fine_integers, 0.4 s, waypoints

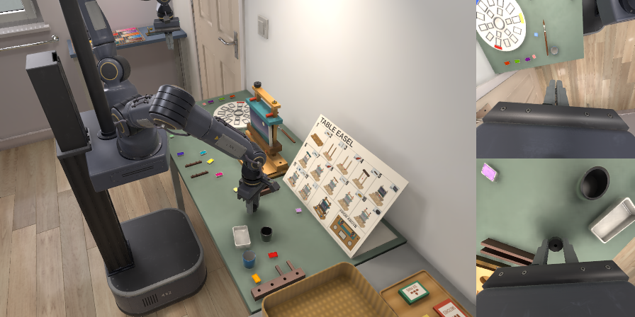R 347 -492 33, 0 1 -100, -87 -50 0, 28. L 338 332 328, 1 0 -100, -96 26 -1, 2. Base. Camera -22 -1257 911, 31 73 -62, 91 -41 -4
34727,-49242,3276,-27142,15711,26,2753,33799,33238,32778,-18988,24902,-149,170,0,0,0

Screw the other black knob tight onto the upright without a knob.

41707,-41624,16102,-27146,15687,46,1379,33809,33278,32761,-18991,24906,-164,585,1,1,-2
